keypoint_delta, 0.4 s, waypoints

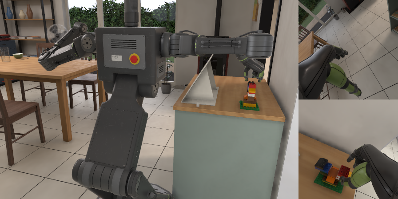R 542 295 1237, 10 94 32, 95 0 -30, 29, tips 15 16 124, 16 77 126, 6 44 74, -10 41 64, -22 39 58. L -369 237 1632, 0 100 0, -35 0 -94, 96, tips 15 12 123, 21 -106 124, 4 -106 125, -13 -107 122, -28 -104 102. Base. Camera 1265, 0 31 95, 100 0 0

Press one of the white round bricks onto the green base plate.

R514499527506499497491499503t500505500i500494499m500500501r500499502l501500502 L500500499500500501500500501 B500500500
